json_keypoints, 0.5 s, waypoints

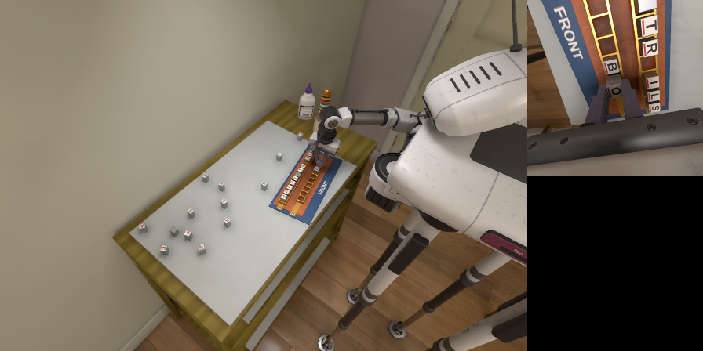R 531 -125 76, 0 0 -100, 98 18 0, 19. Base. Camera 191 680 967, 40 -51 -76, -78 -63 1
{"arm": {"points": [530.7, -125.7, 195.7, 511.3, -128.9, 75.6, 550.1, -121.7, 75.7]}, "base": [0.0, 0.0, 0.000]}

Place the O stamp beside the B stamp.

{"arm": {"points": [530.7, -125.9, 174.8, 520.7, -127.4, 54.8, 540.9, -123.7, 54.9]}, "base": [-0.1, -0.1, 0.000]}
